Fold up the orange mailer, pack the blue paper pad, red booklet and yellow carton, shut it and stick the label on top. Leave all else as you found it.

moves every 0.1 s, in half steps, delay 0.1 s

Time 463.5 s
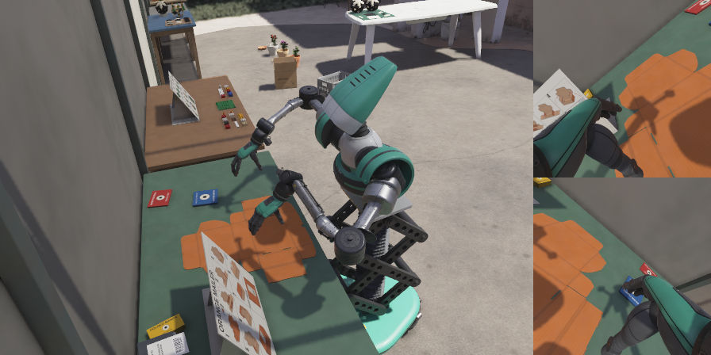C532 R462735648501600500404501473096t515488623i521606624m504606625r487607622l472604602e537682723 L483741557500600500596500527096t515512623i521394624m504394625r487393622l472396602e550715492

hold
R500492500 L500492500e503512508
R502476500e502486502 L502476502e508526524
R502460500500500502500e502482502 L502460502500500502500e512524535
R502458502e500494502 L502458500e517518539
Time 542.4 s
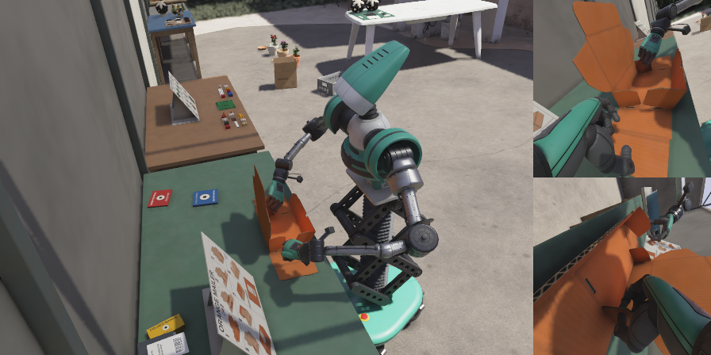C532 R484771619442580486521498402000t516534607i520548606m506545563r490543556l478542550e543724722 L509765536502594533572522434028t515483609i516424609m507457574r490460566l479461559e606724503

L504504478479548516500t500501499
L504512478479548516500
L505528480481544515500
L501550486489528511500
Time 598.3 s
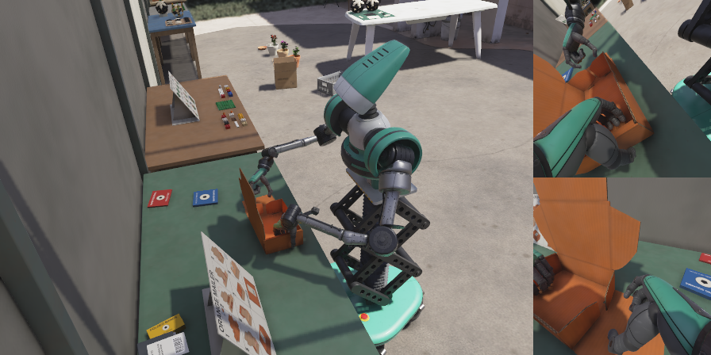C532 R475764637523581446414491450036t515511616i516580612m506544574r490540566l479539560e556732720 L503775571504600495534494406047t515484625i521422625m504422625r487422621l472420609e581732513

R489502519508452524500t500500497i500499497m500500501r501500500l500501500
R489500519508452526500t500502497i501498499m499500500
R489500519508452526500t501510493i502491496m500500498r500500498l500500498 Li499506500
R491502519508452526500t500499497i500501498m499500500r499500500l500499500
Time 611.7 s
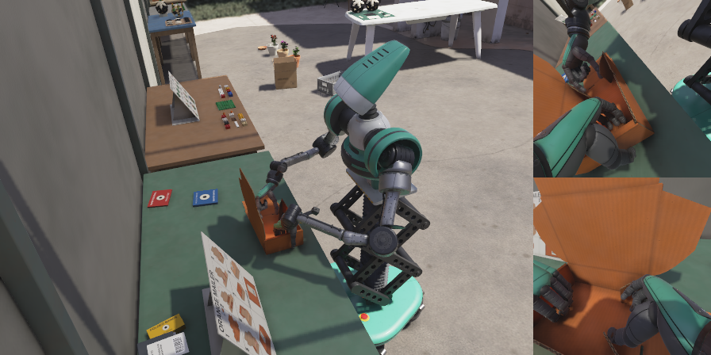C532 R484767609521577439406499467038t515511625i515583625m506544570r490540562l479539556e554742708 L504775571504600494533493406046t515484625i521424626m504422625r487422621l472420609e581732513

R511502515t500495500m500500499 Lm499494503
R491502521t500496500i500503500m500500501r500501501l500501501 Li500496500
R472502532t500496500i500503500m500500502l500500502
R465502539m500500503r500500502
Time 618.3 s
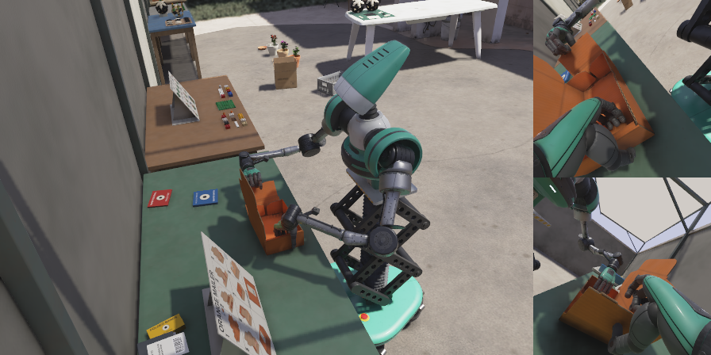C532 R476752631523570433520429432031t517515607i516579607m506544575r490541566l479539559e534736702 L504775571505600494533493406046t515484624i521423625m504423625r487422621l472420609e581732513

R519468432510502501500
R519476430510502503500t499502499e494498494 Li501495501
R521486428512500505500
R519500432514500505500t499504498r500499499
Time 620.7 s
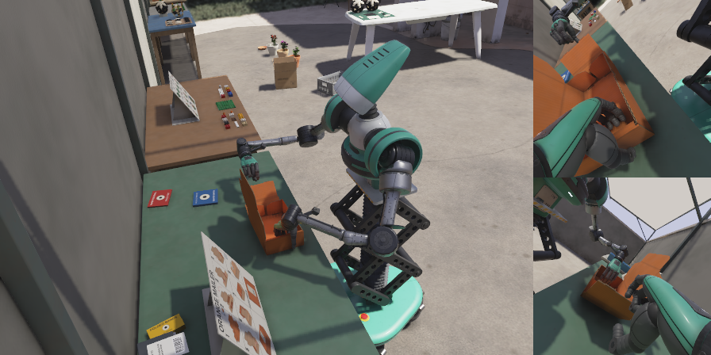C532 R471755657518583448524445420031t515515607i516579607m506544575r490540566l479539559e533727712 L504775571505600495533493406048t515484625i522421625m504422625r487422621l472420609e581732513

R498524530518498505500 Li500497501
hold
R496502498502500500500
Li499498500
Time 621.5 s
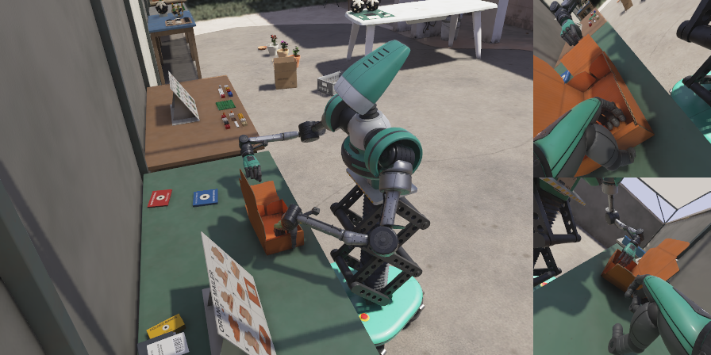C532 R471761666513592463527461412032t516515608i516579609m506544575r490540567l479539559e535725716 L504775571505600495533493406048t515484624i522421625m503423625r487422621l472420609e581732513

Rt498478515i503521514m498537547r497527550l499509538
Rt498478508i504516507m499559538r496555551l493541547
Rt499486502m499553519r498564529l492565528 Li499500501
Rt500494499i503504499r500544506l492555506
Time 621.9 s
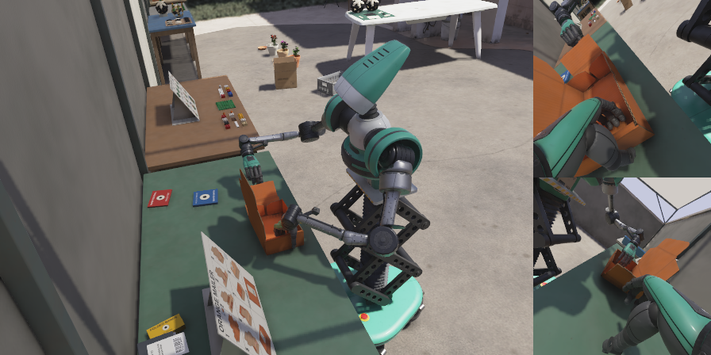C532 R471761666513592463527461412088t515492624i519602625m504587625r487575622l476560606e535725716 L504775571505600494533493406048t515484624i522421625m503423625r487422621l472420609e581732513

Rt500497499m500511499r501520498l499527495 Li498500501m501485504
Rl500509496
Rl501504498 Li498500500
hold
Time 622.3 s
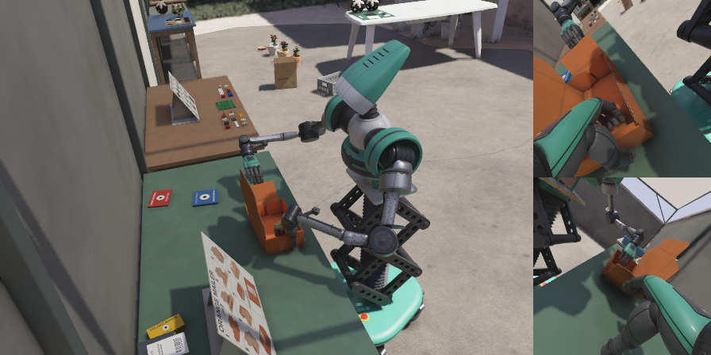C532 R471761666513592463527461412096t515488623i521605624m504606625r488606622l472602603e535725716 L504775571505600495533493406048t515485624i521421626m504422625r487422621l472420609e581732513

Lt500499501i499501500m501487503
hold
Lm500487503
Lt500499500
hold
Li500501500
hold
hold
Li500502500
Lt500498499m500488503
hold
hold
hold
hold
Lt500498500
hold
Li501502500m499488503
hold
Li501503500
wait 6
Lt500497500
hold
Lt500497501
hold
Li501504500
Lt500497500m498488504
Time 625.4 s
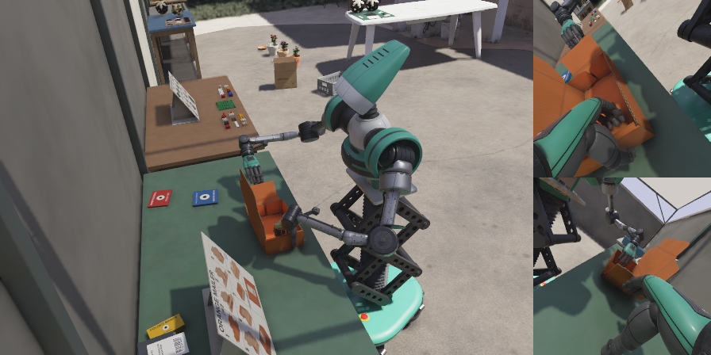C532 R471761666513592463527461412096t515488623i521605624m504606625r488606622l472604603e535725716 L504775571504600495534493406047t515484625i521422625m504422625r487422621l472420609e581732513

hold
hold
Lt501498499
Li500501500
hold
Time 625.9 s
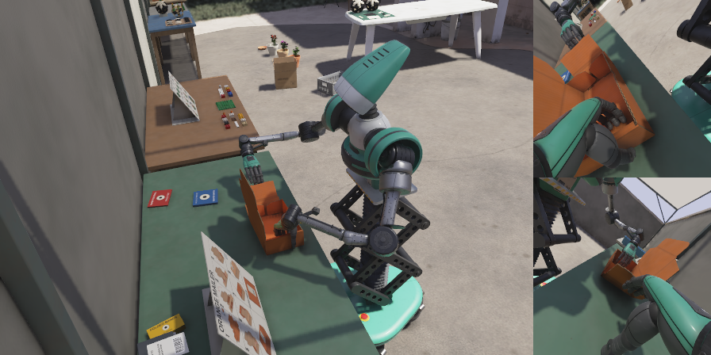C532 R471761666513592463527461412096t515488623i521605624m504606625r488606622l472604603e535725716 L504775571504600494533493406046t515484625i522424625m504422625r487422621l472420609e581732513

Lm499489504
hold
Li500500501
hold
Li499499501
Lt501497500i499498500
hold
hold
Li499497500m500489504
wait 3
Li500497500
hold
Lt500497499m500489503
hold
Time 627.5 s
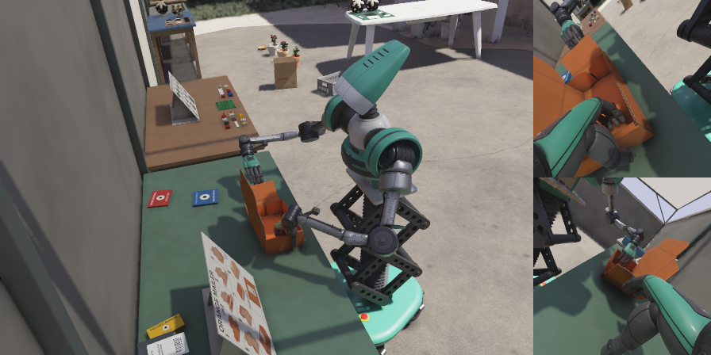C532 R471761666513592463527461412096t515488623i521605624m504606625r488606622l472604603e535725716 L504775571504600494533493406047t515484624i521422625m504422625r487422621l472420609e581732513

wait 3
Lt500498500
Li501498500
Lm500490504
Lt500498501
Lm499490504
hold
hold
Li500499501
hold
Lt499498499m499491504
hold
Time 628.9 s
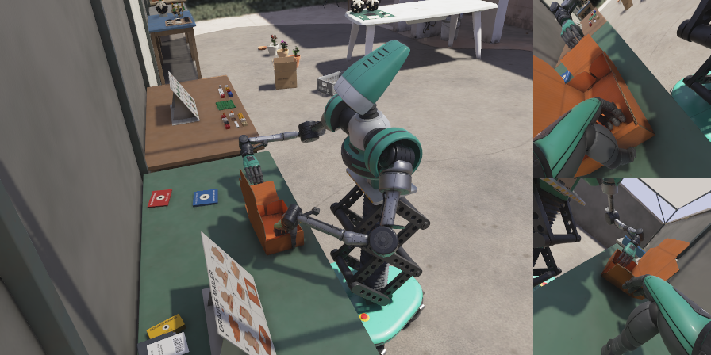C532 R471761666513592463527461412096t515488623i521605624m504606625r488606622l472604603e535725716 L504775571504600494533493406047t515484625i521422626m504422625r487422621l472420609e581732513

hold
hold
Lt500497500
hold
hold
Li500499500
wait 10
Lt501497499
hold
hold
hold
Lt500497500
hold
hold
hold
Lt500497500
hold
hold
hold
Lt500497500m499491503
hold
hold
hold
Li501499500
Lm500491503
hold
hold
Lt501497501
hold
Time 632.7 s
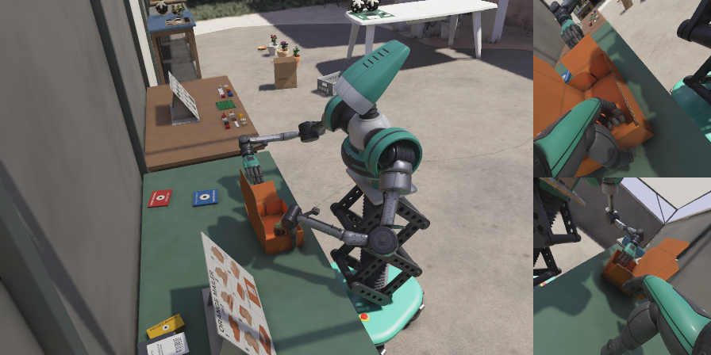C532 R471761666513592463527461412096t515488623i521605624m504606625r488606622l472604603e535725716 L504775571504600494533493406047t515484624i521422625m504422625r487422621l472420609e581732513

Li500500501
Lt500497500
Lm499492504
Lt500497499
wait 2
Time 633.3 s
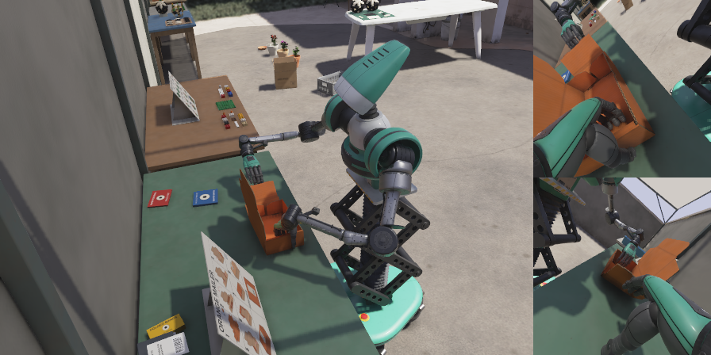C532 R471761666513592463527461412096t515488623i521605624m504606625r488606622l472604603e535725716 L504775571504600495533493406047t515484625i521422626m504422625r487422621l472420609e581732513

Lt500497499
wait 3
Li500499500
hold
hold
Lm499491503
hold
hold
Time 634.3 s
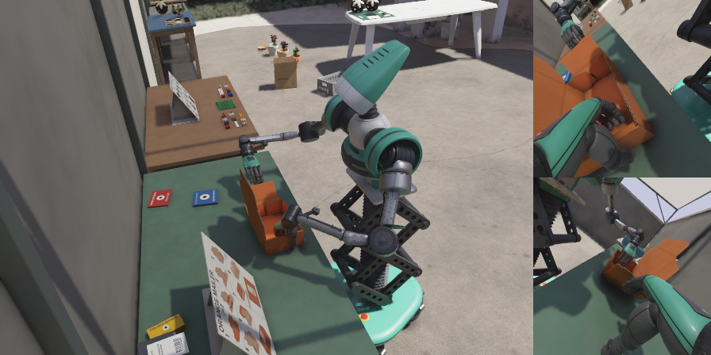C532 R471761666513592463527461412096t515488623i521605624m504606625r488606622l472604603e535725716 L504775571504600495533493406047t515484624i521422625m504422625r487422621l472420609e581732513

hold
hold
Lt500497500
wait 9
R505498480492500497500t500506502i500496502m500498501r500499500l500499501
R511496461486500495500t500514502i500487502m500492501r500493500l500495503 Lt500496500
R511496457483500493500t500517501i500484501m500488500r500489500l500491504
R509496461481500493500m500489500r500489499l501492504
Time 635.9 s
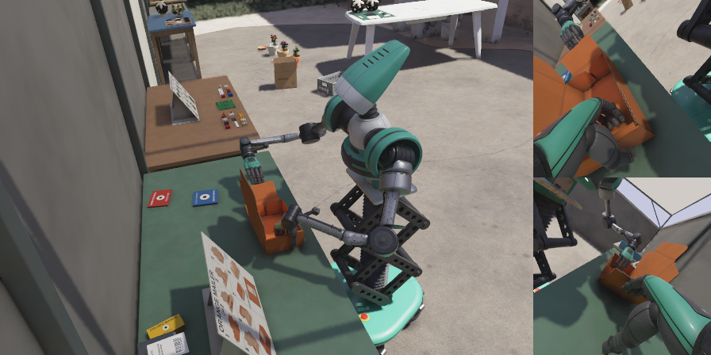C532 R473761660515589457526454415088t515497625i521597626m504602626r488602622l472601604e536726715 L504775571504600495533493406047t515484624i521422625m504422625r487422621l472420609e581732513

R509498463481500493500t499505500i500492500m500489500r500489500l501492503
R511498463481500493500t499504500i500496500m500495500r500490500l500492503
R511496461481500493500m500495500r500495500l500494502 Lm499492503
R511496457483500493500t500502500i500501500m500500499r500496500e507516487
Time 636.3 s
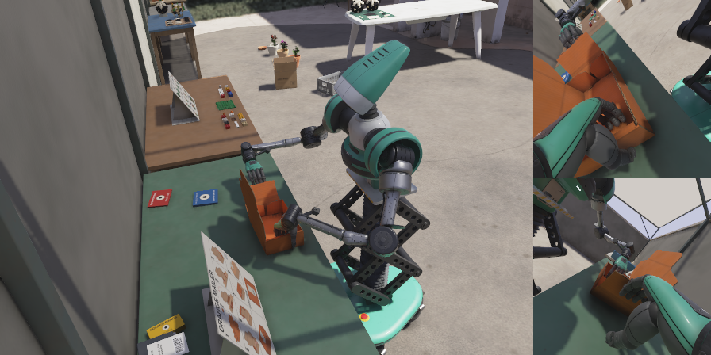C532 R476759652519581445524442422067t515506624i521586626m504590626r488588622l472590609e537730712 L504775571504600495533493406047t515484625i521422625m504422625r487422621l472420609e581732513

R514496447481500493500t501507500i500497500m500498500e507518485
R518494439481500493500t501514500i499493500m500497500
R520494438483500493500t501518499i499490500m500495500
R518496443485500493500t500495500i500502500m500498500
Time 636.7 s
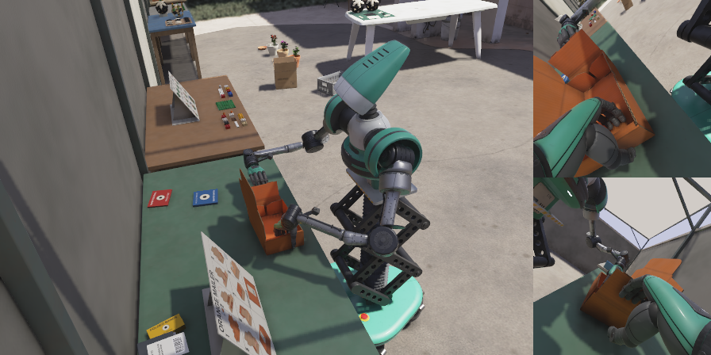C532 R480757640522572435521431431053t515516625i521581626m504587625r488586622l472588609e539735708 L504775571504600495533493406047t515484625i521422625m504422625r487422621l472420609e581732513

R516500445490500495500 Lt500497499
R514504449494500498500 Lm500492503
R513504455i500504500
R511504459
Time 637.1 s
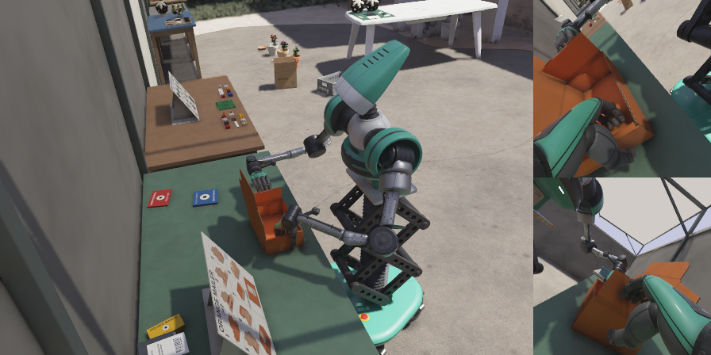C532 R484757629524567430519426436060t515509625i521583626m504585625r488586622l472588609e541739704 L504775571504600495533493406047t515484624i521422625m504422625r487422621l472420609e581732513

R511504459498500498500 Lm500492504
R509506463i500504500
R506504475i500502500 Lt500497500
Ri500499500m499502501
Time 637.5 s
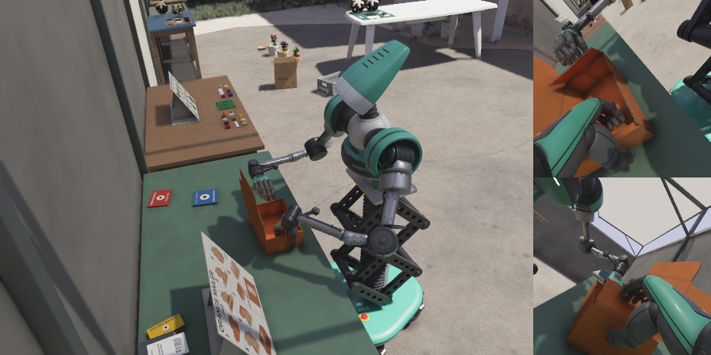C532 R486757621525566429519425437062t515508625i521587626m504584625r488586622l472588609e542741701 L504775571504600495533493406047t515484624i521423625m504422625r487422621l472420609e581732513

Rm499503501
Lt500496500
R496504496504500500500t500503500i500498500m500498500r500497500l500497500
R495510490512500501500t500505500i500496500m500495500r500495500l500495500
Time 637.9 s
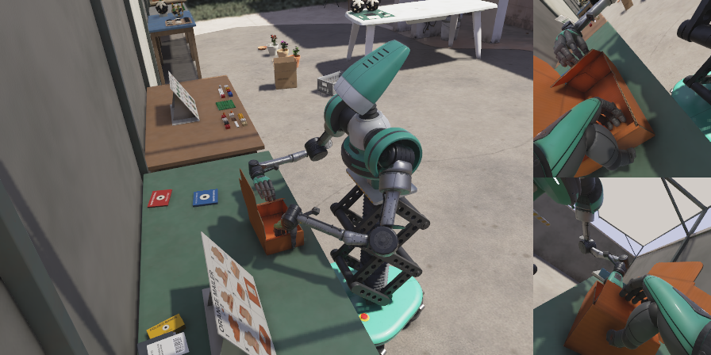C532 R487757621525566429519425436063t515508625i521585626m504586625r488586622l472588609e543741700 L504775571504600495533493406047t515484624i521423625m504422625r487422621l472420609e581732513

R495516484520500503500i500496500
R495520484528500504500t500504500i500496500m500495500r500495500l500496500 Lm499492503
R495520488532500504500t500499500i500495500m500495500r500495500l500496500
R497518490528500502500i500495500m500495500r500495500l500496500
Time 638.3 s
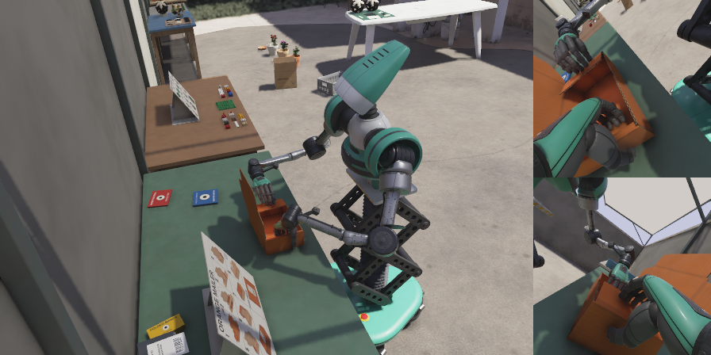C532 R486760619523578441521437425055t515512624i521581626m504583625r488580622l472582609e541740701 L504775571504600494533493406047t515484624i521422625m504422625r487422621l472420609e581732513

R497516492524498502500i500495500m500500499r500495500l500496500e483484509
R498514494522498502500i500494500m500502500r500495500l500496500
R498514496522498500500i500494500r499500500l500496500
R498514498520500499500i500494500l500496500
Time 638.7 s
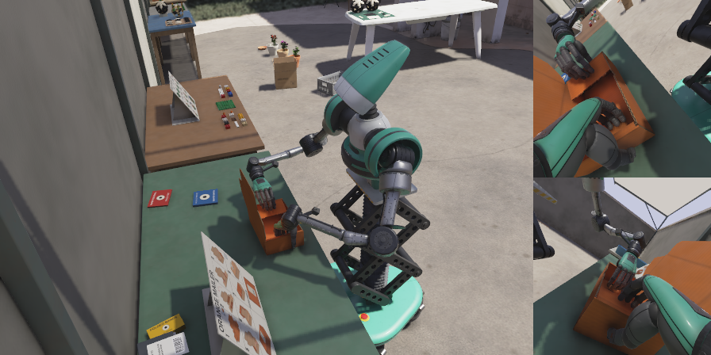C532 R487764618522587456523452415053t515511625i521575626m504582625r488575622l472577609e537737703 L504775571504600495533493406047t515484624i521422625m504422625r487422621l472420609e581732513

R496512498518500495500t500507500i500496499m500498500r500499500l500498500
R496512500516498493500t500508500i500496499r500499500
R496514500515498491500t500509499i500495499m500497500l500499500
R496514500515498491500t500507499i500494499m500496499r500499500l500497500
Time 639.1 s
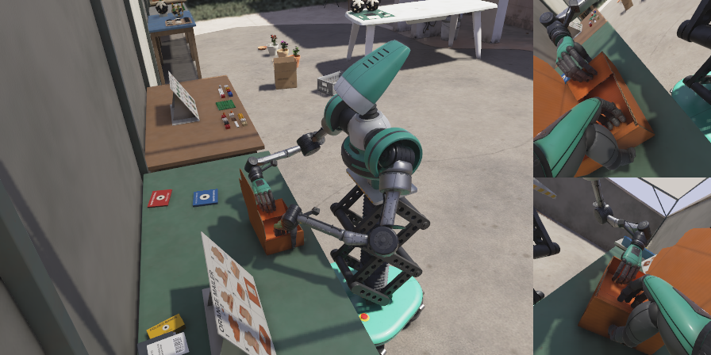C532 R487766619525591468522462410045t515517625i521572625m504581625r487575622l472574609e533735702 L504775571504600495533493406047t515484624i521422625m504422625r487422621l472420609e581732513

R496514500515498491500l500496500
R498514502515498489500i500494500m500496500r500498500
R498512502513496489500t500503500i500495500r500497499l500499500
R498512502513496487500t500504500i500495500m500497501
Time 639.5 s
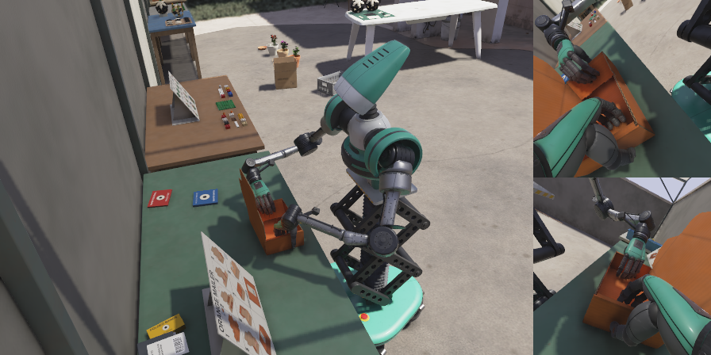C532 R486768619532592478521471407036t515521624i521568625m504576625r487574622l472571609e530734700 L504775571504600495533493406047t515484624i521422625m504422625r487422621l472420609e581732513

R498510504513498487500t500506500i500494499m500497500r500499500l500499500
R498510506513498487500t501507499i500493499m500496500l500498500
R500510506513496485500t501507498i500492498m500496499
R498508504513496485500t501507498i500491498m500495499r500499500l500497500
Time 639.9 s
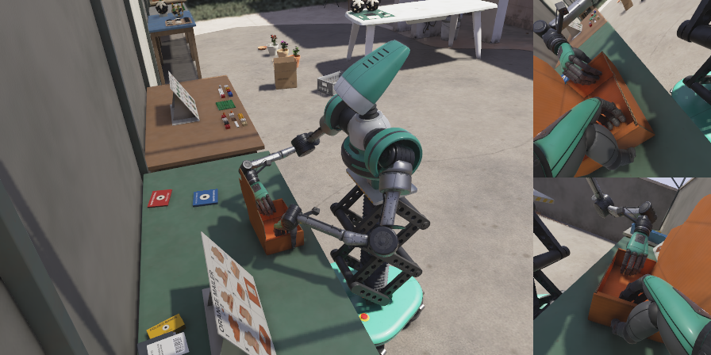C532 R487769621541591488520478405027t515527623i521564625m504572625r487573621l472571609e527732697 L504775571504600495533494406047t515484624i521422625m504422625r487422621l472420609e581732513

R498506504515496485500t501506499i500491498r500498500l500497500 Lt500497500
R498506504513496485500t501506499m500497500l500496499 Lm500493503
R498506504511496487500t501507499i499490498m500498500r500498500 Li501500500
R500506506507498491500t501509498i499488497m500497500r500498500 Lm500493504
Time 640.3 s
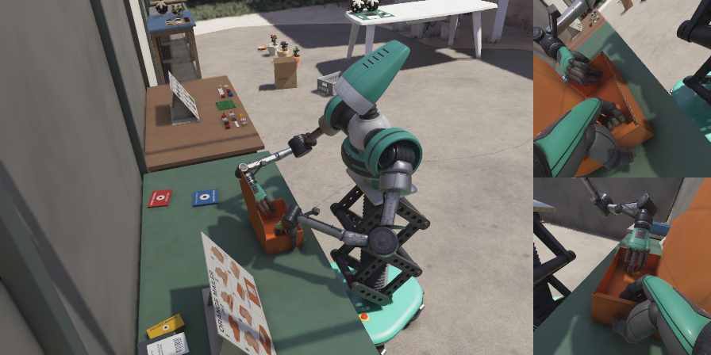C532 R487770621550587497521484404021t515530623i521563625m504568624r487571621l473570609e523731692 L504775571504600495533494406047t515484624i521422625m504422625r487422621l472420609e581732513

Rt501510497i499487496m500496499l500496500
Rt502512497i500485496m500495499r500497499 Li500501500
Rt502513497
Rt503514496i500485495l499496500
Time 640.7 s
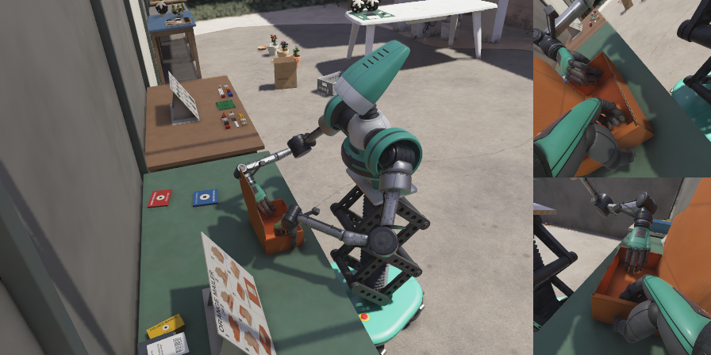C532 R487769622551586499521486403019t515531623i521562626m504566624r487569621l473569609e522730691 L504775571504600495533494406047t515484625i521422625m504422625r487422621l472420609e581732513

Rt503515496i499484495m500496499 Lm499493504
Rt503516495i499484494l499496500
R500510506t503518494i499483494l499495500
R500514506m500495498
R500516506t503520493i499482493l499494499
R500518506 Li500501501
Rt503521492i499481492r500498500
R500518506504500498500t503523491 Lm499494504
hold
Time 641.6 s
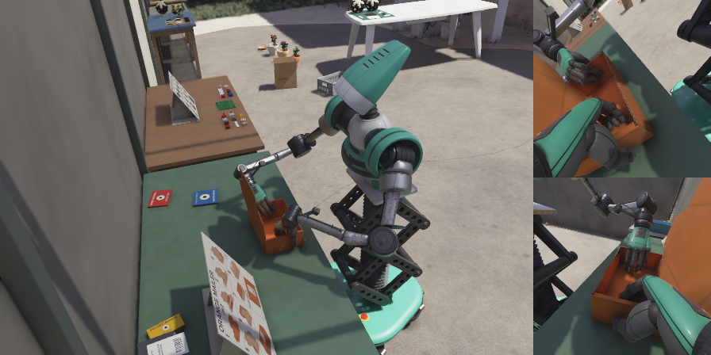C532 R487770621551586499522485404018t516531623i522561626m504565624r487568621l473568609e522730691 L504775571504600495533494406047t515484625i521422626m504422626r487422621l472420609e581732513

Rt503524491i497480492m500494498r500497500
Rt503525490i497479491
Rt503526490 Lm499493503
Rt503529487i500480492r501496499l500497500 Li500500499
Rt503530487i500479492m501493498
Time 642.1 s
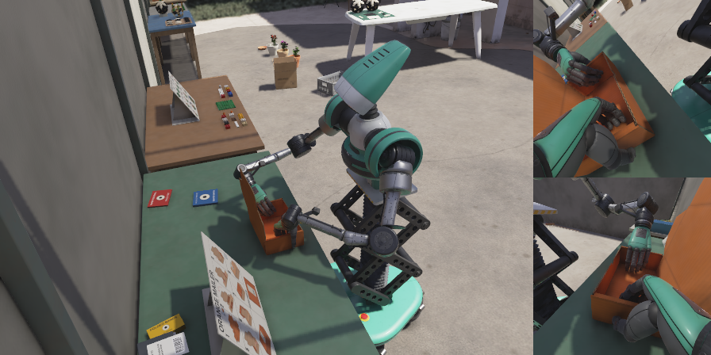C532 R487770621551586499523486404017t516531623i521561625m504565624r488568621l473568609e521730690 L504775571504600495533494406047t515484625i521422626m504422625r487422621l472420609e581732513

R500516506t504531486
R500508506t504531486i498478491 Lm500494503
R502500506
R502498506
Rt504533484i499475490m500490496r500495499
hold
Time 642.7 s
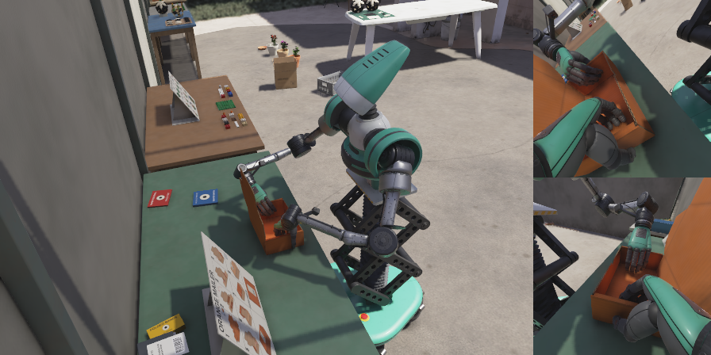C532 R487769622552586500522486403017t515532623i521562626m504565624r488568621l473568609e522730691 L504775571504600495533494406047t515484625i521422625m504422625r487422621l472420609e581732513

Lt501498499
Rt507534484i503474490
Li499501501
R494502502
hold
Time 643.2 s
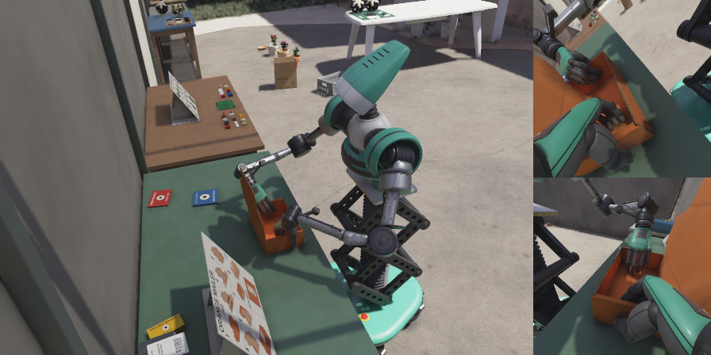C532 R488769622552585500522486404016t513532623i517561626m504564624r488567621l472568609e522730691 L504775571504600495533493406047t515484624i521422625m504422625r487422621l472420609e581732513

hold
R496508502502502498500t507532485i502476490m500492497
R496512502504502494500t507529488i503478491m500493498r500497499
R498516502503502492500t506527489i500480492l500498500 Lt500497500
R500520502503502492500t504525490i493483493m500494498r499498500
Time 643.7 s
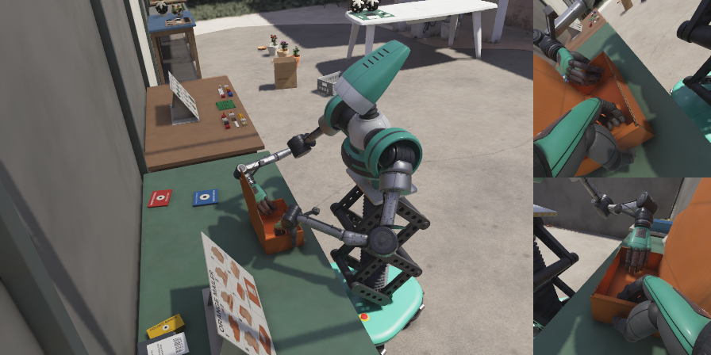C532 R487769622553585500522486403016t515531623i527560626m504564624r488567621l473568609e521730690 L504775571505600495533494406047t515484624i521423626m504422625r487422621l472420609e581732513

R502526502505500492500t504524491 Lt501497501i499500500
R502530500505500490500t502523492i496483494m500495499r500498500 Lm500495503
R502530500505502492500t503522493i497483494r501497499
Ri498484494
